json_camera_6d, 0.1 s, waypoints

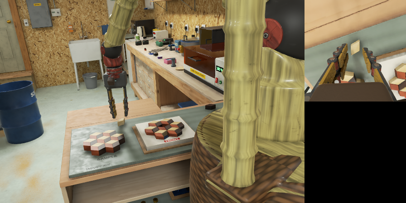R -142 46 1116, 8 93 36, 100 -7 -4, 38. Base. Camera 499, -7 -93 -35
{"arm": {"position": [-0.142, 0.046, 1.116], "rotation": [0.018, -0.358, 0.934, 0.997, -0.067, -0.045], "gripper": 0.038}, "base": [0.000, 0.000, 0.000]}

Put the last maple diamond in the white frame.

{"arm": {"position": [-0.143, 0.047, 1.116], "rotation": [0.017, -0.362, 0.932, 0.997, -0.062, -0.042], "gripper": 0.038}, "base": [0.000, 0.001, 0.000]}
